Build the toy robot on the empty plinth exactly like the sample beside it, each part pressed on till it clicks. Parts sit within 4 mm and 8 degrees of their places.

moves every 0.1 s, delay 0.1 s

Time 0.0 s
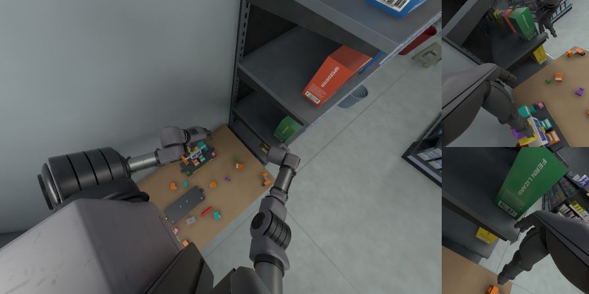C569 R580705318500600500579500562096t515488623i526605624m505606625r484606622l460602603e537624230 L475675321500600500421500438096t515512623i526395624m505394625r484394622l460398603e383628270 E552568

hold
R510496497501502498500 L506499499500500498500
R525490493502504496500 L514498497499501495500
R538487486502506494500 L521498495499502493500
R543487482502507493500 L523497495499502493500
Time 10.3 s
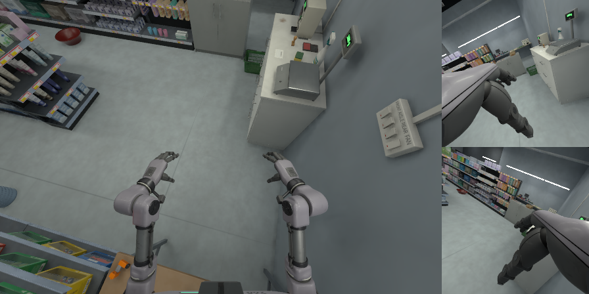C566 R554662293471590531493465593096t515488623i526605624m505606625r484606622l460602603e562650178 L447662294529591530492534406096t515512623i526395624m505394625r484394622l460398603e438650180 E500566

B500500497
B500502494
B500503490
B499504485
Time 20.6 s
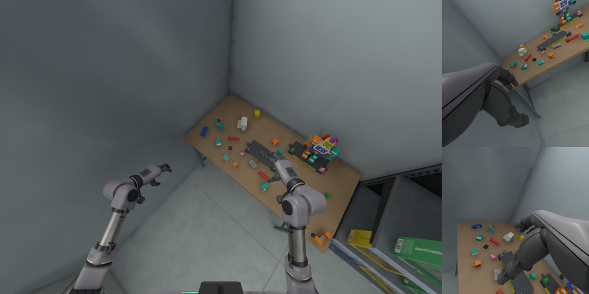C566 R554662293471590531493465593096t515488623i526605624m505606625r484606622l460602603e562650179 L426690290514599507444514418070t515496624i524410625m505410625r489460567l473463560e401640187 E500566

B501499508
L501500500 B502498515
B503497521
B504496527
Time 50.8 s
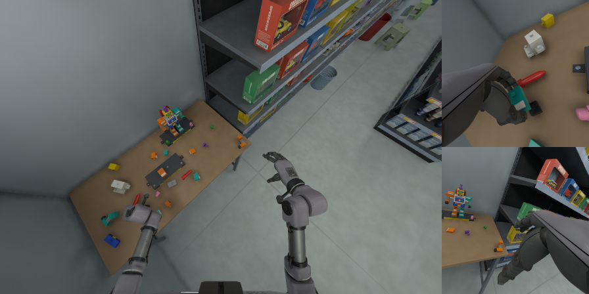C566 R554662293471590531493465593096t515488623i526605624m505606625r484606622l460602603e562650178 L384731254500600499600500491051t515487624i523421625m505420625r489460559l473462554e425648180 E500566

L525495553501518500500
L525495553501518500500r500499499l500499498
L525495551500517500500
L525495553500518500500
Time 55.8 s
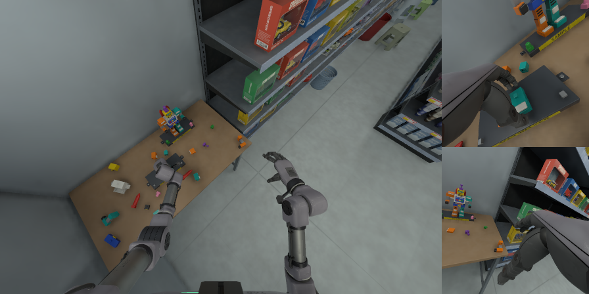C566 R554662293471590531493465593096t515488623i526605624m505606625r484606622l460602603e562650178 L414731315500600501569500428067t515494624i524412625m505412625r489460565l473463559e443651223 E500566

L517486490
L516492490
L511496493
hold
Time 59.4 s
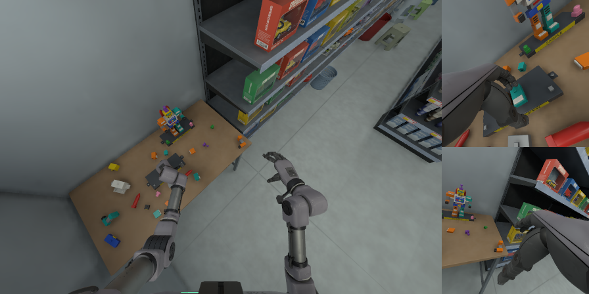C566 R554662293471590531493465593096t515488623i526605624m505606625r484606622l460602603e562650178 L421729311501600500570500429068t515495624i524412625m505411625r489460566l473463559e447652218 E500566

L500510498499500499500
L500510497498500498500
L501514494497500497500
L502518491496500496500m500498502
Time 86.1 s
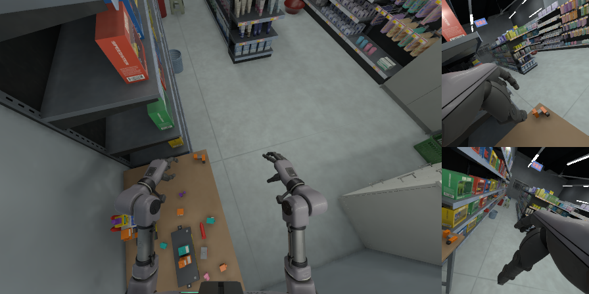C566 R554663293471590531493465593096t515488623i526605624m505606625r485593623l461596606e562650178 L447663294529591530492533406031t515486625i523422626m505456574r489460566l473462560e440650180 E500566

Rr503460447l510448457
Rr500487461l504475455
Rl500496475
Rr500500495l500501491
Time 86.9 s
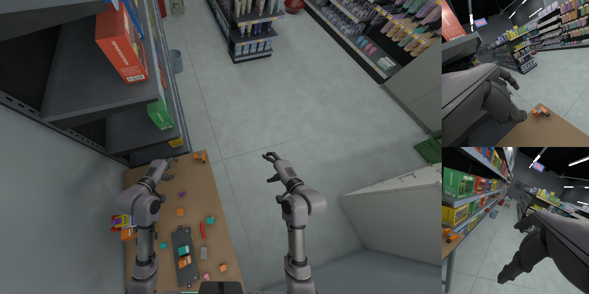C566 R554665294473591531488465593096t515490623i526602625m505604625r489540566l473538560e562650179 L447663294529591530492533406031t515486625i523422626m505456574r489460566l473462560e440650180 E500566

R500550513505480480500t500510500i500495498m500489500
R500550512505480480500t500510500i500497498m500489500
R499552512504480480500t500510500i500496499m500489500 L499500500
R500550513504480480500t500511500i499493500m500489500
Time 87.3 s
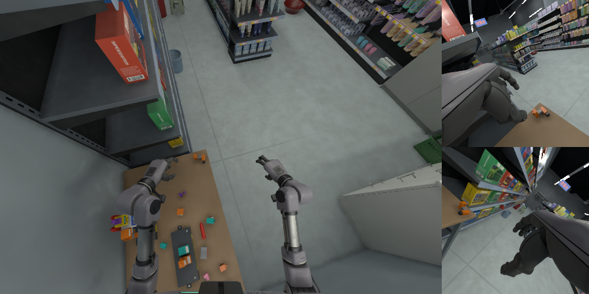C566 R555689300493594532449469580071t515504624i525592625m505589625r489540566l473538560e562652188 L447663294529591530492533406031t515486625i523422626m505456574r489460566l473462560e439650180 E500566

R500551512505480480500t500511500i499490500m500489500
R500550512505480480500t500509500i499490500m500495500
R500552511504480479500t500503500i499494500m500495500
R500551512504480479500t500502500i500495500
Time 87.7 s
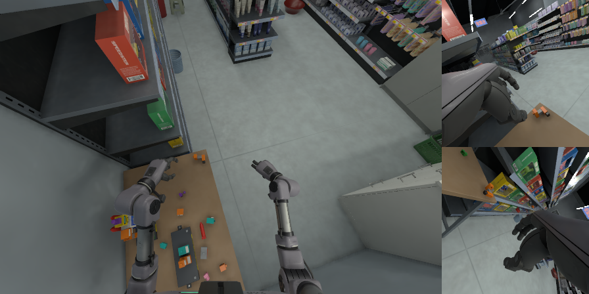C566 R555711305510592538421484559048t515516624i524580625m505578625r489540566l473538560e559653198 L447663294529591530492533406031t515486625i523422626m505456574r489460566l473462560e439650180 E500566

R500547510504481481500t500503500
R500529506503488489500t501522495i499489498m500490497r500500498l500500498
R500511502501495495500t500501500i500498500m500499500r500501500l500500499
R501501500m500502501r500500501l500500501
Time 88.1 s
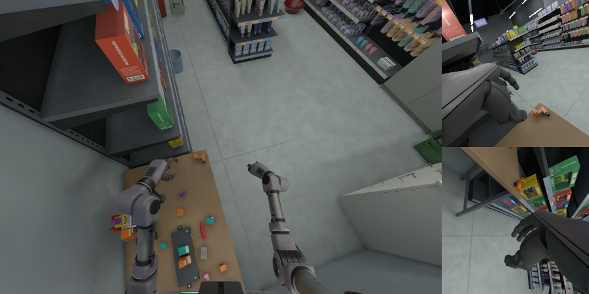C566 R556727309520587546409500541028t516528623i523572624m505570624r489540565l473538559e558653206 L447663294529591530492533406031t515486625i523422626m505456574r489460566l473462560e439650180 E500566

Rr500500501l500500501
hold
Rm500501500
B500498504
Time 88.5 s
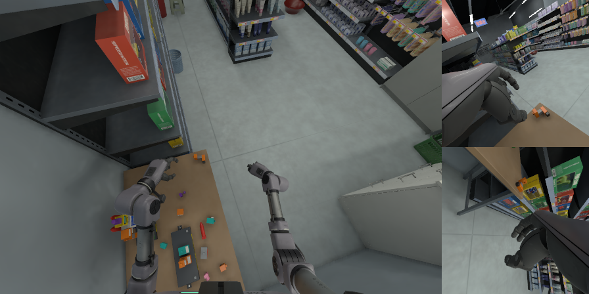C566 R556727309521587546409500541041t515519624i523575625m505575626r489540566l473538560e557653206 L447663294529591530492533406031t515486625i523422626m505456574r489460566l473462560e439650180 E500566

B499495512
B498491521
B497487529
B497483538
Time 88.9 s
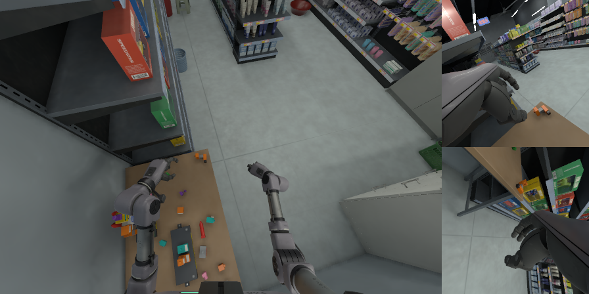C566 R556727309521587546409500541042t515518624i523575625m505575626r489540566l473538560e557653206 L447663294529591530492533406031t515486625i523422626m505456574r489460566l473462560e438650181 E500566

B496480545
B496478552
B496474560
B496471566
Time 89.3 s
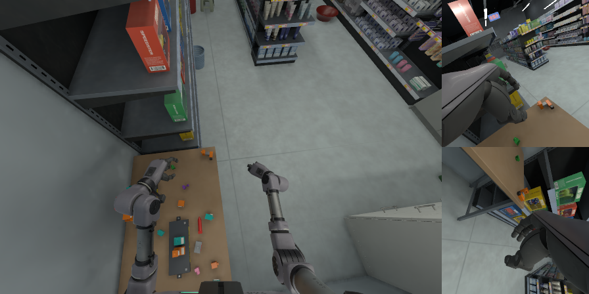C566 R556727309521587546409501541042t515518624i523575625m505575626r489540566l473538560e556653205 L447663294529591530492533406031t515486625i523422626m505456574r489460566l473462560e437650181 E500566

B495469570
B495467576
B495465581
B495464583
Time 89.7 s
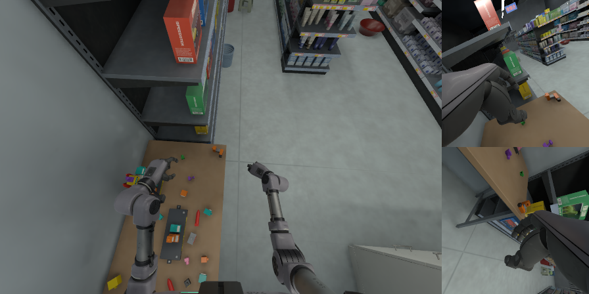C566 R556727309521587546409501541042t515518624i523575625m505575626r489540566l473538560e557653206 L447663294529591530492533406031t515486625i523422626m505456574r489460566l473462560e439650180 E500566

B494463586
B494463585
L500500500 B495463585
B495462586
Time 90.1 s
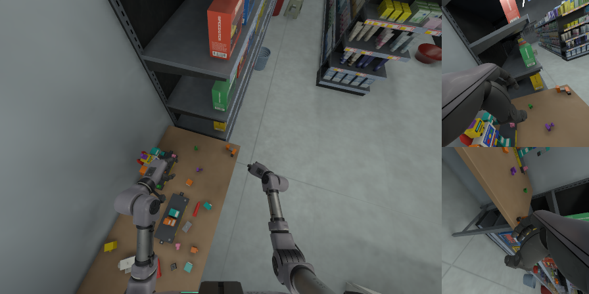C566 R556727309521587545409501541042t515518624i523575625m505575626r489540566l473538560e557653206 L447663294529591530492533406031t515486625i523422626m505456574r489460566l473462560e439650180 E500566

B495463585
B495464583
B495465580
B495467575
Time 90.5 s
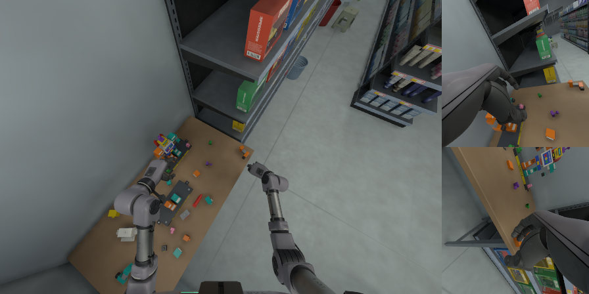C566 R556727309521587545409501541042t515518624i523575625m505575626r489540566l473538560e556653205 L447663294529591530492533406031t515486625i523422626m505456574r489460566l473462560e437650182 E500566

B495470570
B495473563
B496475557
B496478550
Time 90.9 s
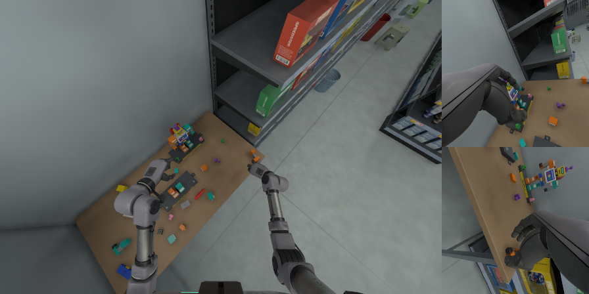C566 R556727309521587546409500541042t515518624i523575625m505575626r489540566l473538560e556653205 L447663294529591530492533406031t515486625i523422626m505456574r489460566l473462560e437650181 E500566

B497482542
B497486534
B498489526
B498492518
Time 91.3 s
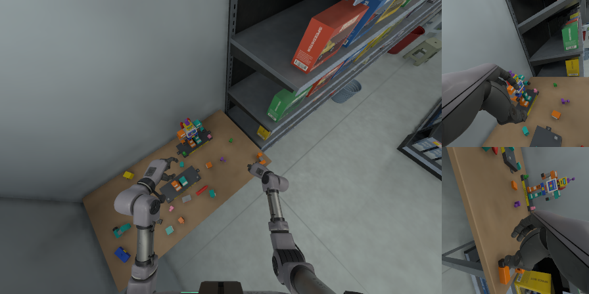C566 R556727309521587546409500541042t515518624i523575625m505575626r489540566l473538560e557653206 L447663294529591530492533406031t515486625i523422626m505456574r489460566l473462560e438650181 E500566

B499496509
B499499505
B497501508
B494500517
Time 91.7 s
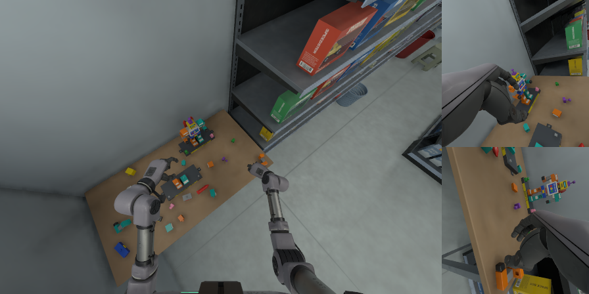C566 R556726309521587546409500541042t515518624i523575625m505575626r489540566l473538560e558653206 L447663294529591530492533406031t515486625i523422626m505456574r489460566l473462560e439650180 E500566

B490500527
B487500536
B484500544
B481500552
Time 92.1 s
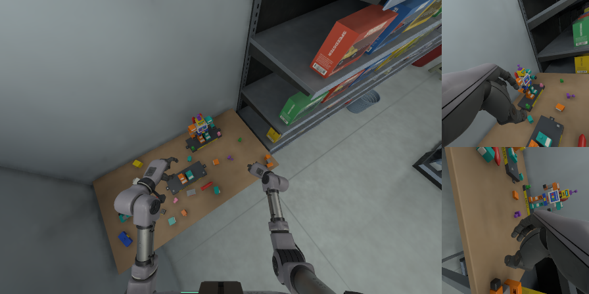C566 R556726309521587546409500541042t515518624i523575625m505575626r489540566l473538560e558653206 L447663294529591530492533406031t515486625i523422626m505456574r489460566l473462560e439650182 E500566

B479500558
B477499564
B474499571
B473499574
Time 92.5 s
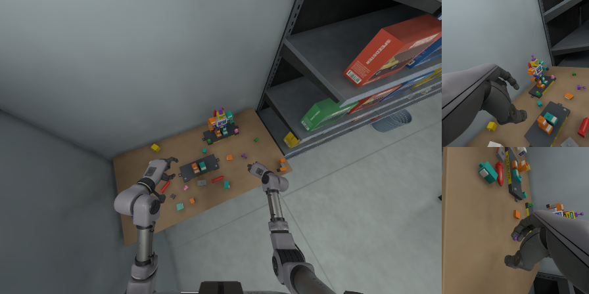C566 R556726309521587546409501541042t515518624i523575625m505575626r489540566l473538560e557653206 L447663294529591530492533406031t515486625i523422626m505456574r489460566l473462560e439650180 E500566

B472499579
B471499582
B470499584
B469499586
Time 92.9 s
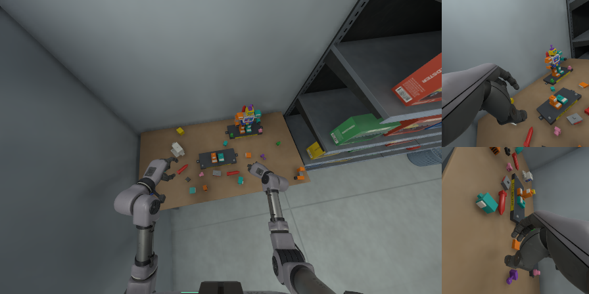C566 R556726309521587546409501541042t515518624i523575625m505575626r489540566l473538560e557653206 L447663294529591530492533406031t515486625i523422626m505456574r489460566l473462560e439650180 E500566

R500500499 B469499586
B469499585
B469499585
B470499582
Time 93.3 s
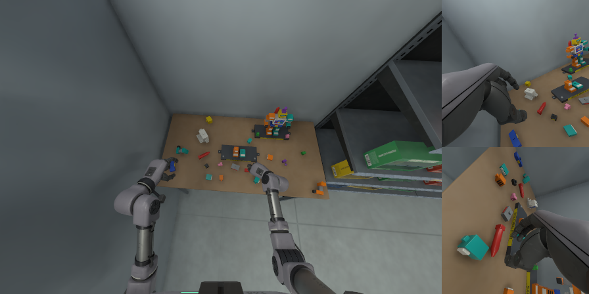C566 R556727309521587545409501541042t515518624i523575625m505575626r489540566l473538560e557653206 L447663294529591530492533406031t515486625i523422626m505456574r489460566l473462560e439650180 E500566

B471499580
B473499575
B475499570
B477499563
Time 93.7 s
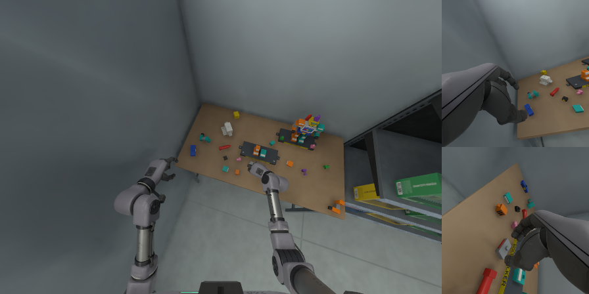C566 R556727309521587545409501541042t515518624i523575625m505575626r489540566l473538560e558653206 L447663294529591529492533406031t515486625i523422626m505456574r489460566l473462560e439650182 E500566

B479500559
B482500551
B484500544
B487500536
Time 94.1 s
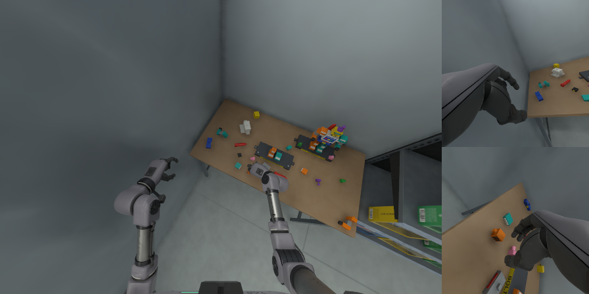C566 R556726309521587546409500541042t515518624i523575625m505575626r489540566l473538560e557653206 L447663294529591530492533406031t515486625i523422626m505456574r489460566l473462560e439650180 E500566

B490500526
B494500518
B497500510
hold
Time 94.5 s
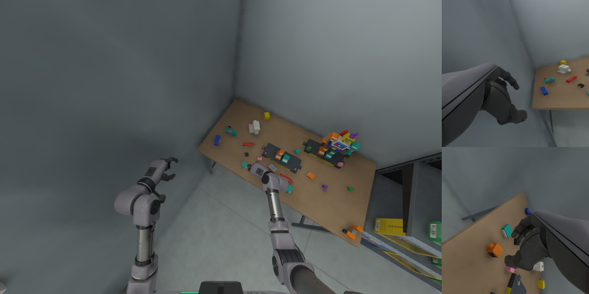C566 R556726309521587546409500541042t515518624i523575625m505575626r489540566l473538560e557653206 L447663294529591530492533406031t515486625i523422626m505456574r489460566l473462560e439650180 E500566

hold
hold
hold
R501501501
R506505506500502500500
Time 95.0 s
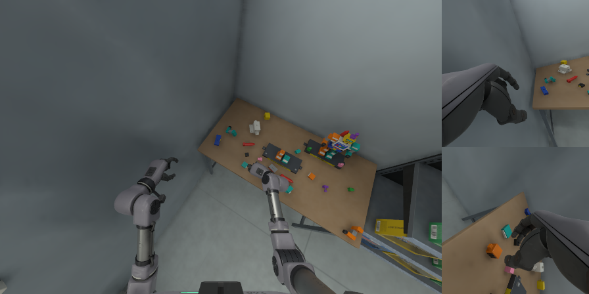C566 R556726309521587546409500541042t515518624i523575625m505575626r489540566l473538560e558653206 L447663294529591530492533406031t515486625i523422626m505456574r489460566l473462560e439650180 E500566

R511509510500503500500
R510510509500503500500
R505509504
R501506501
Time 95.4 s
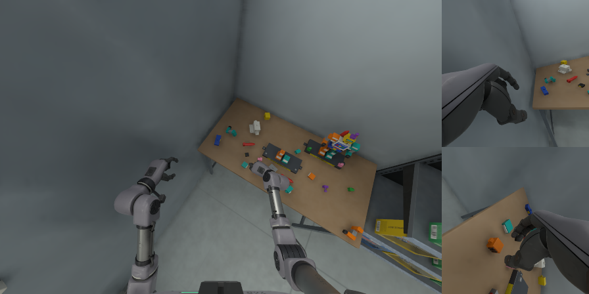C566 R560730312522587545410500544042t515518624i523575625m505575626r489540566l473538560e559653211 L447663294529591530492533406031t515486625i523422626m505456574r489460566l473462560e439650180 E500566

hold
hold
hold
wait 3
R498513495
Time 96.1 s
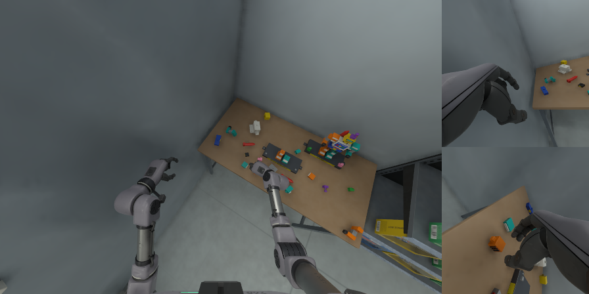C566 R560731313522587545410500544042t515518624i523575625m505575626r489540566l473538560e560653211 L447663294529591530492533406031t515486625i523422626m505456574r489460566l473462560e439650180 E500566

R497524491t500502500i500498500m500498500
R497526492t500505500i500495500m500495500
R499519497m500495500
R500511500t500505500i500495500m500494500
